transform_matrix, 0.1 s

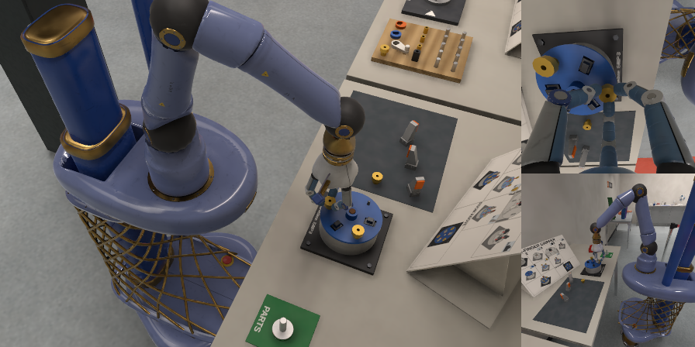R 420 43 951, 0 0 -100, -85 53 0, 19, tips 0 -19 146, 16 8 147, -13 9 145. Base. Camera 550 -569 1817, -27 56 -78, 91 42 -2
matrix: -0.534 -0.845 -0.001 0.420 -0.845 0.534 0.000 0.043 0.000 0.000 -1.000 0.951; gripper: 0.019; thumb: 0.000 -0.019 0.146; index: 0.016 0.008 0.147; middle: -0.013 0.009 0.145
base: 0.000 0.000 0.000

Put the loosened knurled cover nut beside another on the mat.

matrix: -0.264 -0.965 -0.001 0.420 -0.965 0.264 0.000 0.043 0.000 0.000 -1.000 0.952; gripper: 0.004; thumb: 0.000 -0.007 0.140; index: 0.000 -0.004 0.137; middle: -0.003 0.000 0.139
